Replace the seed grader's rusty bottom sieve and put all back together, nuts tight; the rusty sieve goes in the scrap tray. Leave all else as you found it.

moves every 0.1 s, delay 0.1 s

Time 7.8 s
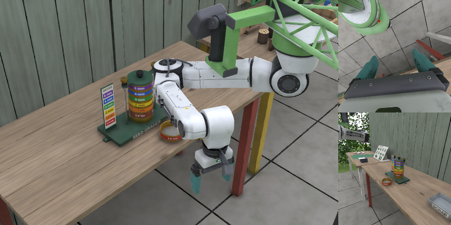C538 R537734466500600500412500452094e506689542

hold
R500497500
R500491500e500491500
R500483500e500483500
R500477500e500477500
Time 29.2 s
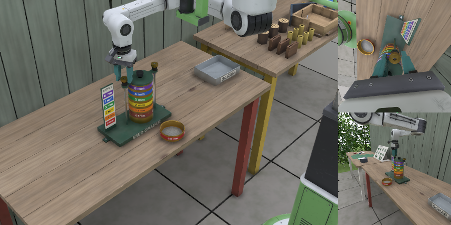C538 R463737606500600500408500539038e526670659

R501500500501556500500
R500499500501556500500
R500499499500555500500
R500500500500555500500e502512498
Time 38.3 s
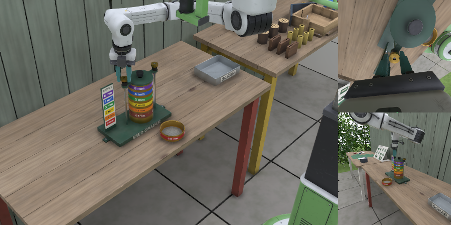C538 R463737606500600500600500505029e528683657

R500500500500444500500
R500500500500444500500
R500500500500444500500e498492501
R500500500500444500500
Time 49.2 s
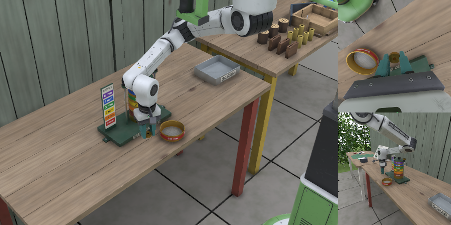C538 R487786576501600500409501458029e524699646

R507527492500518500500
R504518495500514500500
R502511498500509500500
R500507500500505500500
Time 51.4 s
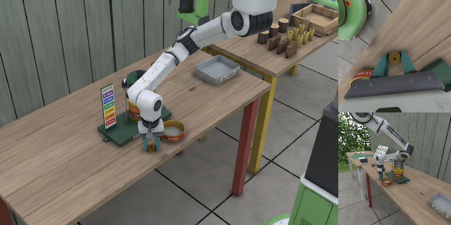C538 R490798573500600500401500484038e529711640

R500490500500506500500
R499480502500510500500
R498467507500514500500
R496457513500517500500e508488515
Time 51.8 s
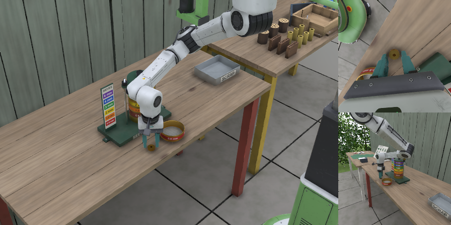C538 R489792574500600500400500494038e529710642

R494452517500518500500e509487516
R493450519500519500500e507485516
R492450521500519500500e506483515
R491450522500519500500e505482514
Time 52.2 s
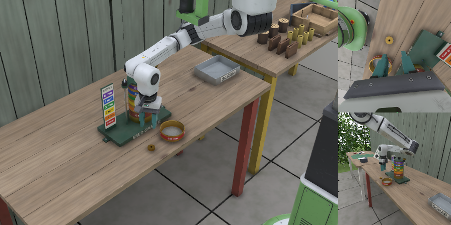C538 R487771581500600500402500522038e533704649

R491451523500519500500e504482513
R490452524500519499500e503482512
R488453526500519499500e502481511
R486456528501519500500e501476512
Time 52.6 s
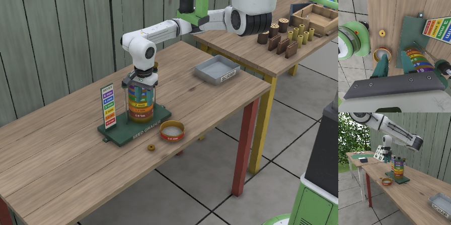C538 R482749591500600499413500549038e535696655

R483461530501519500500e499466515
R481467530500519500500e498468512
R478477526500519500500
R476488520500518500500
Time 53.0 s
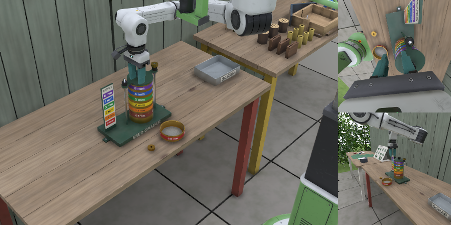C538 R474733604500600500430500572038e535684660

R475501511500516500500
R478511503500515500500
R484518496500512500500
R490520494501510500500
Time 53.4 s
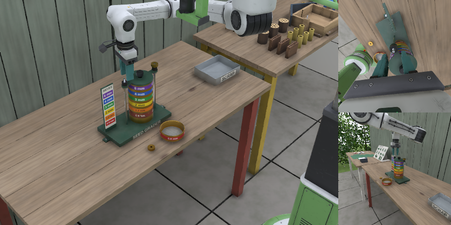C538 R465735608500600500450501586038e531683658

R495516495501508501500
R499509498500506501472
R500504500
R500502500
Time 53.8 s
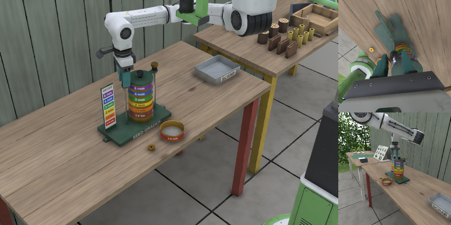C538 R463741606500600500459500591038e529686656

hold
hold
hold
hold
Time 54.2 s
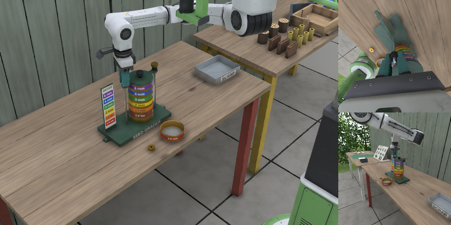C538 R463741606500600500459500591020e529687656

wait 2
R501494500500504500500
R501487500500507500500
R500479501500509500500
R500474500500511500500
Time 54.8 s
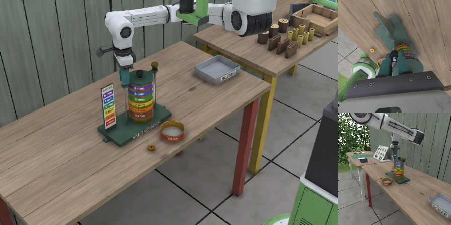C538 R463739606500600500464500593019e529686656

R499477495500514500500
R497487487500515500500e488486497
R494500477500516499500e482492491
R492511470500516500500
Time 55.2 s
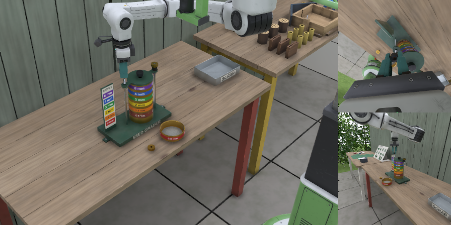C538 R462730604500600500483500599019e526681656

R490524465500517500500
R488532464500517500500
R487538465500517500500
R486541467500518501500
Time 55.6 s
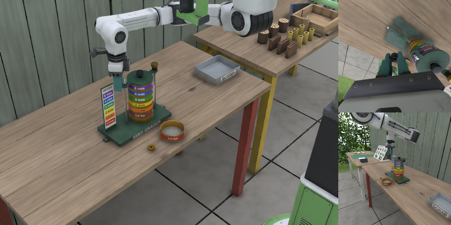C538 R458739590501600500508500600019e516686647

R486543470500518501500
R486544471500517501500
R487545473500517500500
R487546474500517500500e492526468
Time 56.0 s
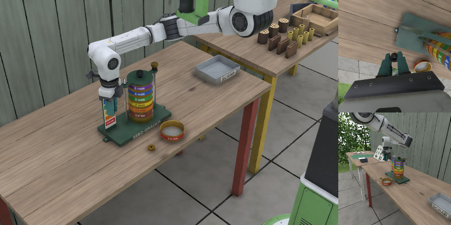C538 R452758576500600500534500594019e510696635

R487547475500517501500
R487547476500516501500
R487545477500515501500
R489542479500515501500
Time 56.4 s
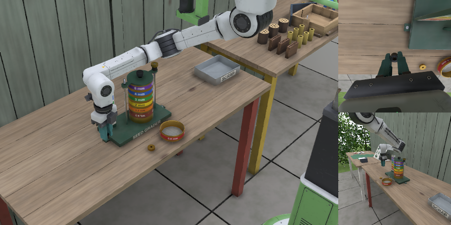C538 R446779565501600500557500582019e506706620

R491534483500513501500
R493526488500512501500
R496518494500510501500
R499512498500507500500
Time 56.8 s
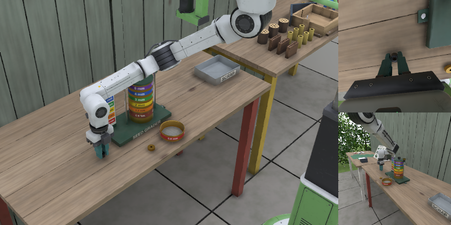C538 R442794558500600500573499569019e504711607

R500507500499504500500
R500504500500502500500
hold
hold
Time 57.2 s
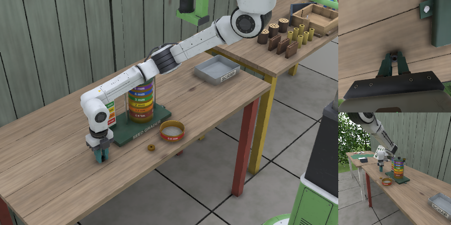C538 R442798557500600500578500563019e504712605

hold
R500500500
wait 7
R500500500500500500518
hold
hold
hold
hold
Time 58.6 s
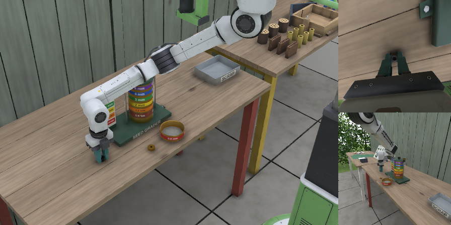C538 R442798557500600500578500563024e504712605

hold
R500497500500501500500
R500489500500504500500
R502481500500507500500
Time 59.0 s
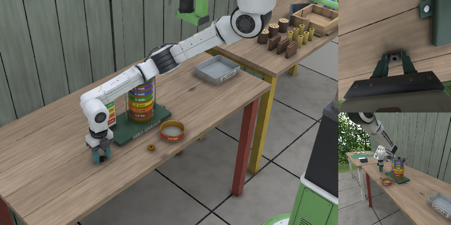C538 R442798557500600500578500563037e504712605

R510473501500510500500
R519468503500513500500
R526464507500514500500
R528462510500515500500
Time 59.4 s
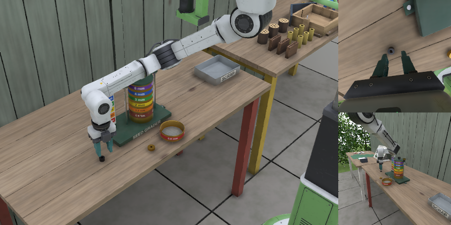C538 R446787558500600500586500550037e506711613

R528461516500515500500
R527461522500515499500
R525461529500516499500
R522462533500516499500
